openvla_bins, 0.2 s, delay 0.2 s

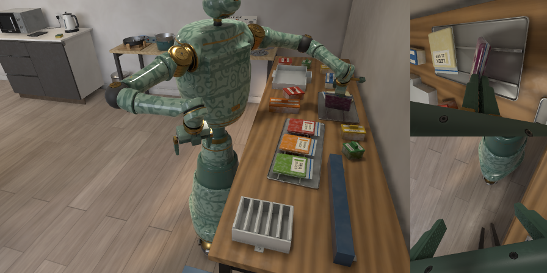R -46 42 1040, -5 60 80, 95 -21 22, 110. L 741 -229 1516, 34 41 84, -40 88 -26, 4. Base. Camera 1702, -6 -83 -55

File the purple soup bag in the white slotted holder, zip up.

128 128 128 128 128 128 255 132 102 122 103 121 141 0 128 128 128
